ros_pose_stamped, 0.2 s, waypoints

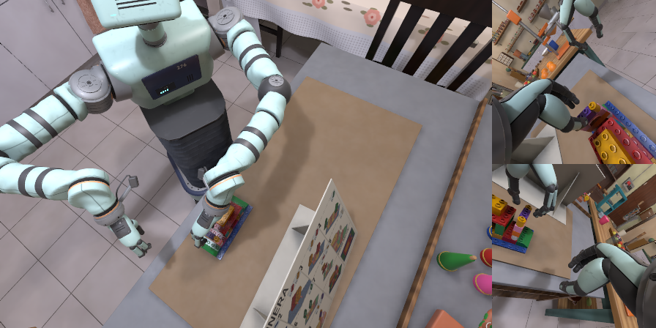R 547 -288 151, 0 0 -100, 100 -2 0, 29, tips 12 18 105, 18 59 105, 4 60 105. L 612 -136 134, 3 -3 -100, -43 90 -4, 28, tips 12 -19 104, 17 -60 106, 3 -60 106. Base. Camera 802 -76 819, -41 17 -90, 50 86 -6
right_pose: {position: {x: 0.5472, y: -0.2879, z: 0.1505}, orientation: {x: -0.715, y: -0.700, z: 0.001, w: 0.002}}
right_gripper: {position: 0.0286}
right_thumb: {thumb_x: 0.0124, thumb_y: 0.0184, thumb_z: 0.1046}
right_index: {index_x: 0.0180, index_y: 0.0594, index_z: 0.1051}
right_middle: {middle_x: 0.0038, middle_y: 0.0599, middle_z: 0.1051}
left_pose: {position: {x: 0.6116, y: -0.1356, z: 0.1338}, orientation: {x: -0.220, y: 0.975, z: -0.019, w: 0.009}}
left_gripper: {position: 0.0282}
left_thumb: {thumb_x: 0.0122, thumb_y: -0.0190, thumb_z: 0.1043}
left_index: {index_x: 0.0172, index_y: -0.0596, index_z: 0.1055}
left_middle: {middle_x: 0.0033, middle_y: -0.0601, middle_z: 0.1057}
base: {forward: 0.0000, left: 0.0000, turn_left: 0.000}

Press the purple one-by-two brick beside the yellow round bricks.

right_pose: {position: {x: 0.5473, y: -0.2880, z: 0.1504}, orientation: {x: -0.715, y: -0.700, z: 0.002, w: 0.001}}
right_gripper: {position: 0.0287}
right_thumb: {thumb_x: 0.0124, thumb_y: 0.0185, thumb_z: 0.1046}
right_middle: {middle_x: 0.0038, middle_y: 0.0600, middle_z: 0.1051}
left_pose: {position: {x: 0.6098, y: -0.1314, z: 0.1509}, orientation: {x: -0.220, y: 0.975, z: -0.019, w: 0.009}}
left_gripper: {position: 0.0458}
left_thumb: {thumb_x: 0.0122, thumb_y: -0.0080, thumb_z: 0.1043}
left_index: {index_x: 0.0182, index_y: -0.0706, index_z: 0.1055}
left_middle: {middle_x: 0.0033, middle_y: -0.0702, middle_z: 0.1057}
base: {forward: -0.0001, left: -0.0002, turn_left: 0.000}
